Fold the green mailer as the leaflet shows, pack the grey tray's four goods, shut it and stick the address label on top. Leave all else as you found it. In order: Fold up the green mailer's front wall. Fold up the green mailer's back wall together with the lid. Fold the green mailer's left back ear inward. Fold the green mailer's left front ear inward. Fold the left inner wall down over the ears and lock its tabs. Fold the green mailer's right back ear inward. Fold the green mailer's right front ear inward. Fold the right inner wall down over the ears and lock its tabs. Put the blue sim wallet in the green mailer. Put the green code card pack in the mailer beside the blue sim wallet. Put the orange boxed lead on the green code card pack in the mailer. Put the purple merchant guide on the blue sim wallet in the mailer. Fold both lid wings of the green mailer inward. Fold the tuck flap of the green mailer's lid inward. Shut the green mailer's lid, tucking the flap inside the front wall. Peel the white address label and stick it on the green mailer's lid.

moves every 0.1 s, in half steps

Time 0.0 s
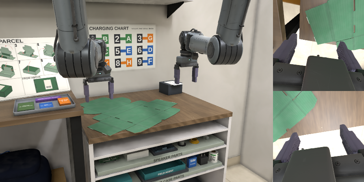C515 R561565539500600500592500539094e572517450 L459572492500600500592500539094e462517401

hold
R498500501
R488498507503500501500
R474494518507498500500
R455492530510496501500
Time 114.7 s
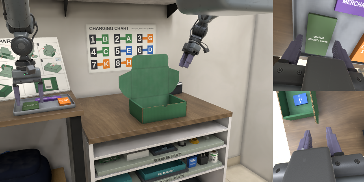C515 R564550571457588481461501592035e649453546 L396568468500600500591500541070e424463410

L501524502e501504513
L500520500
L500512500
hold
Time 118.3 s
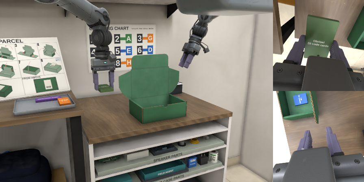C515 R564550571457588481461501592035e648453546 L466562502500600500592500540058e431466441

L596510547
L594520548
L592530548
L589536547500502500500
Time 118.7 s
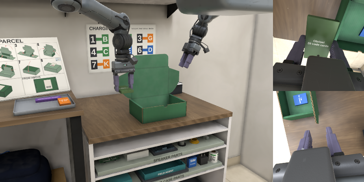C515 R564550571457588481461501592035e648453546 L487568512500600500592500540058e442472457

L588542545
L588544545e573526563
L587546543
L574560537
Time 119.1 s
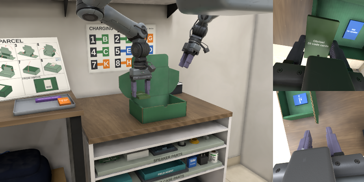C515 R564550571457588481461501592035e648453546 L506578522500600500592500539058e459478471

L560578529
L539590518
L522594510
L508582502
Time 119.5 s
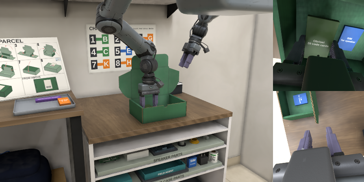C515 R564550571457588481461501592035e648453546 L514598525500600499592500539058e475490475

L501560502501500502508
L497530502
L498508501
hold
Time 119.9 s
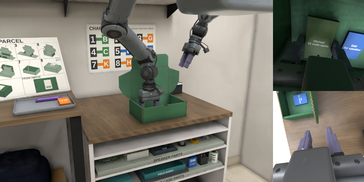C515 R564550571457588481461501592035e648453546 L514604525500600500592500539066e480494475

L499500498
hold
hold
hold
L502456499e473472502
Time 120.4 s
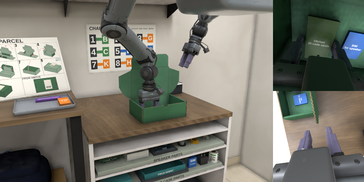C515 R564550571457588481461501592035e648453546 L514604525500600500592500539066e479494475

L500410496500500500497e452452506
L491394493e444446501
L485398486499500498500e444446496
L471402480499500498497e441452487
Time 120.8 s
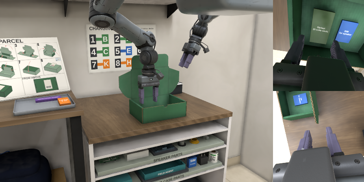C515 R564550571457588481461501592035e648453546 L513583524500600500592500539063e467483475

L456410473e436456475
L436428464498498501497e430456465
L421446461e426442458
L410462459499500498497e428446450
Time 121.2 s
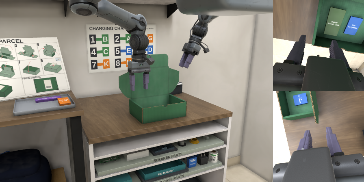C515 R564550571457588481461501592035e649453546 L500567517500600500592500540057e452472468

L407470458499500498500
L406480456498498501497
L407482458
L408488455500500500497
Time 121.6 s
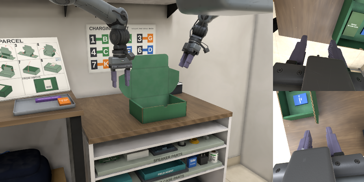C515 R564550571457588481461501592035e649453546 L479561507500600500591500540051e438466453

L406494452
L406502449500500500497e463486427
L407504451e468484428
L409506450500498500497e473486428
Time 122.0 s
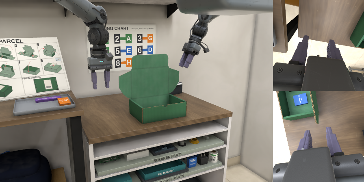C515 R564550571457588481461501592035e648452546 L458561497500600500592500540045e429462436

L408506448
L409506450500498500497
L407506451
L407506451500500500497
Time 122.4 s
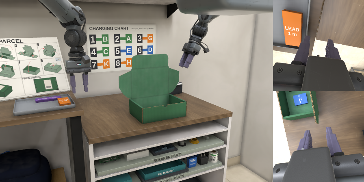C515 R564550571457588481461501592035e648452546 L440562487500600500591500542039e425461421

L414504454
L447502471498500501497
hold
L501500502500500500497
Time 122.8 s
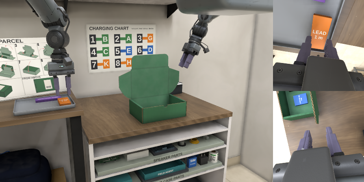C515 R564550571457588481461501592035e648452546 L425563479500600500591500541033e424460414

hold
L499500498500500500497
hold
L503500501500500500497
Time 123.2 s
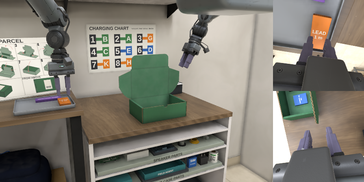C515 R564550571457588481461501592035e648452546 L425563479500600500591500541027e424460414

hold
L500500500500500500497
hold
L500500500500500500497
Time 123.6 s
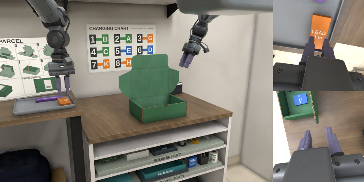C515 R564550571457588481461501592035e648452546 L425563479500600500591500541021e424460414

hold
L500500500500500500497
hold
L500500500500500500497
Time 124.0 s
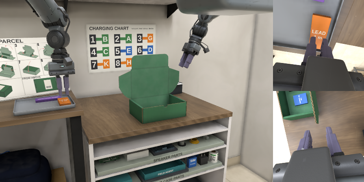C515 R564550571457588481461501592035e648452546 L425563479500600500591500541015e424460414

hold
L500500500500500500497
hold
L500500500500500500497
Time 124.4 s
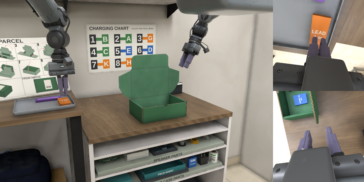C515 R564550571457588481461501592035e648452546 L425563479500600500591500541007e424460414

L500512500
L500528500500498500507
L503532501
L500526500
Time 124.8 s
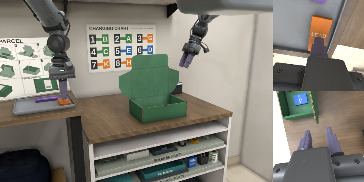C515 R564550571457588481461501592035e648452546 L426567479500600500591500542000e424462415

L495516499
L487506494
L486500492
L494494494500500500540
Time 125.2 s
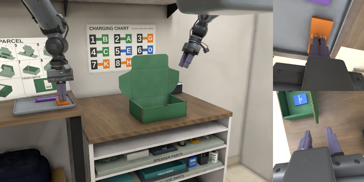C515 R564550571457588481461501592035e648452546 L423569479500600500591500542004e424463415

L499488498500500500540
L501482502500500500533
L501484502
hold
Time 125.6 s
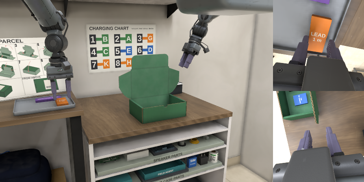C515 R564550571457588481461501592035e648452546 L424566478500600500591500542044e424462414

hold
hold
hold
hold
L498504501500502500500
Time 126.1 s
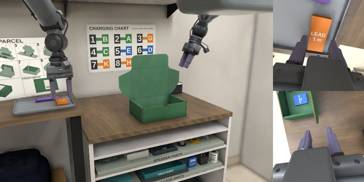C515 R564550571457588481461501592035e648452546 L424566478500600500591500542051e424462414

L498512501
L500524500
L500532500
L500526500
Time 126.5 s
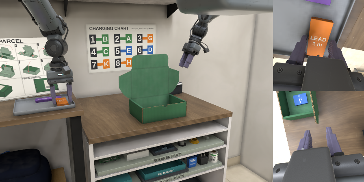C515 R564550571457588481461501592035e648452546 L423571478500600500591500541051e424464415

L500512500
L498504501
hold
hold
L502500499500500500497
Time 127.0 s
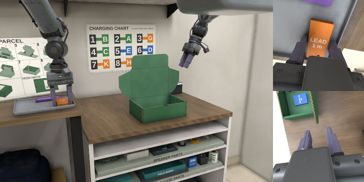C515 R564550571457588481461501592035e648452546 L423572479500600500591500541051e425465416

hold
L500500500500500500496
hold
L500500500500500500497
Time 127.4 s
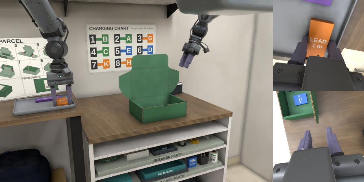C515 R564550571457588481461501592035e648452546 L423572479500600500591500541044e425465416

L500500500
L500500500500500500497
hold
L500500500500500500497
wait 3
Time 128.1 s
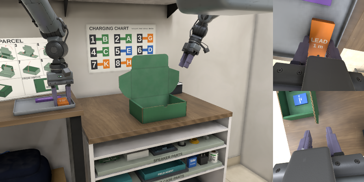C515 R564550571457588481461501592035e648452546 L423572479500600500591500541041e425465416

L510462505
L527430514e495470496
L554446531e499478517
L580482543500502500500e504496542
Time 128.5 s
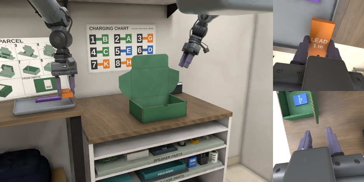C515 R564550571457588481461501592035e648452546 L429562482500600500591500541041e424461416

L593500549
L591500550
L590500549
L590500549
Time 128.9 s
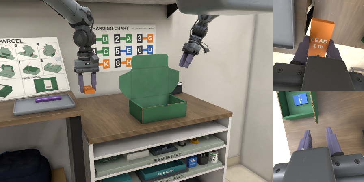C515 R564550571457588481461501592035e648452546 L450562493500600500591500541041e427463430

L590500549
L591500550500502500500e531510575
L591504550e538510578
L590510549e544516576
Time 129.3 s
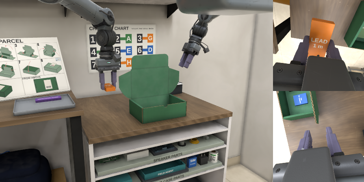C515 R564550571457588481461501592035e648452546 L470563503500600500592500540041e434466446

L588522545e548522572
L587530543e553526569
L585536544e561532566
L582540544e565532561
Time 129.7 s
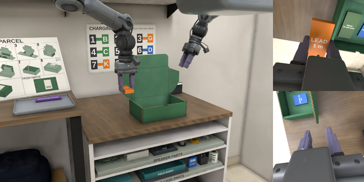C515 R564550571457588481461501592035e648453546 L490569513500600500592500540041e446472462

L584542543e569532556
L581544542e573532552
L574554537500502500500e575536543
L564566532e573540533
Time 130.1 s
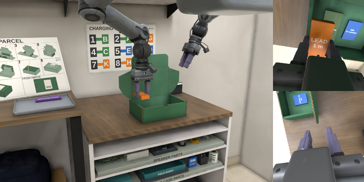C515 R564550571457588481461501592035e648452546 L507580522500600500592500539041e463480473

L545580520e565544519
L525586511e554544507
L509576504e539538500
L501556502502500499509
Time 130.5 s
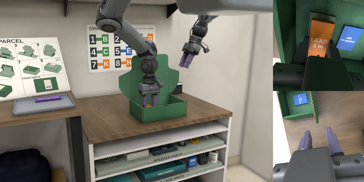C515 R564550571457588481461501592035e648453546 L514597525500600499592500539041e476489476

L498528501
hold
hold
hold
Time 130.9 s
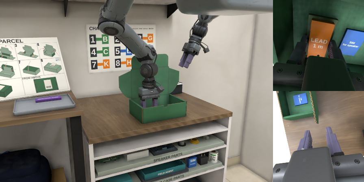C515 R564550571457588481461501592035e648453546 L514601525500600500592500539050e477491476

hold
L501454497
L499408494500502500497
L485394490500508500500e444442501
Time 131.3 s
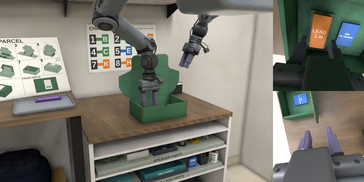C515 R564550571457588481461501592035e649453546 L514588524500600501593499538050e472487475

L474400480498516501500
L459410471498528501497
L442424465500536500500
L423444462500536500497
